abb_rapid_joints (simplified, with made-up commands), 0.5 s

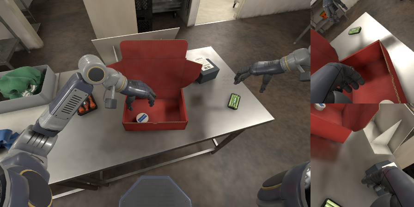R joints 66 77 -71 57 104 -86 -71, 523 -421 145, 0 0 -100, 50 87 0, 93, tips 15 -7 124, 20 100 126, 4 100 125, -12 101 122, -28 101 104. L joints 40 52 -64 108 70 -86 -21, 417 58 141, 1 0 -100, -28 96 0, 67, tips 15 -6 125, 21 -88 125, 4 -87 126, -12 -88 122, -27 -90 109. Torso joints 515. Base. Head 0 55. Camera 106 -1 605, 57 0 -82, 0 -100 0
T_ROB_R: MoveAbsJ [65.7,77.3,-71.4,57.3,104.2,-85.9,-71.0], v10, fine, tool0;
T_ROB_R: g_MoveTo 92.7;
T_ROB_R: Set_thumb [14.7,-7.3,124.5];
T_ROB_R: Set_index [20.5,100.4,125.9];
T_ROB_R: Set_middle [3.8,100.4,125.4];
T_ROB_R: Set_ring [-12.4,101.1,122.0];
T_ROB_R: Set_little [-27.7,100.9,104.2];
T_ROB_L: MoveAbsJ [40.3,52.2,-64.5,108.3,70.4,-86.3,-20.8], v10, fine, tool0;
T_ROB_L: g_MoveTo 66.5;
T_ROB_L: Set_thumb [15.0,-5.9,124.5];
T_ROB_L: Set_index [21.0,-87.6,125.2];
T_ROB_L: Set_middle [4.2,-87.3,125.5];
T_ROB_L: Set_ring [-12.2,-88.0,121.6];
T_ROB_L: Set_little [-27.4,-89.6,109.1];
Set_torso [515.1];
Set_base [0.0,0.0,0.0];
Set_head [0.1,55.1];

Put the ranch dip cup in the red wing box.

T_ROB_R: MoveAbsJ [65.8,77.3,-71.4,57.5,104.2,-85.8,-70.9], v10, fine, tool0;
T_ROB_R: g_MoveTo 92.5;
T_ROB_R: Set_middle [3.8,100.5,125.4];
T_ROB_R: Set_ring [-12.2,100.4,121.6];
T_ROB_R: Set_little [-27.8,101.0,104.2];
T_ROB_L: MoveAbsJ [44.3,51.1,-64.0,110.2,70.2,-87.8,-20.6], v50, fine, tool0;
T_ROB_L: g_MoveTo 76.0;
T_ROB_L: Set_thumb [15.0,2.1,124.5];
T_ROB_L: Set_index [21.0,-95.6,125.2];
T_ROB_L: Set_middle [4.3,-95.8,125.5];
T_ROB_L: Set_ring [-12.2,-95.9,121.6];
T_ROB_L: Set_little [-27.4,-97.1,106.1];
Set_base [0.0,-0.1,0.0];
